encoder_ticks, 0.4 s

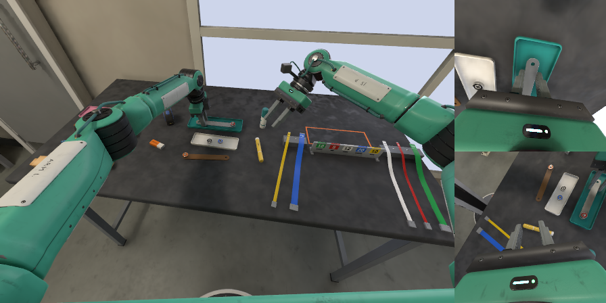R joints 81 39 -78 76 -58 87 -79, 651 -168 156, -27 59 -76, 91 42 0, 36. L joints 81 4 -85 30 87 -75 -75, 829 79 20, 9 -14 -99, 98 -17 12, 24. Torso joints 623. Camera 137 -4 564, 68 -2 -73, -3 -100 0
2974,2494,1163,2907,1384,3034,1148,36,2966,2090,1078,2390,3037,1192,1199,24,623

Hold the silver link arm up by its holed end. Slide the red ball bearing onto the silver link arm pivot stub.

2974,2494,1163,2907,1383,3034,1148,36,2966,2090,1079,2390,3037,1189,1193,39,623
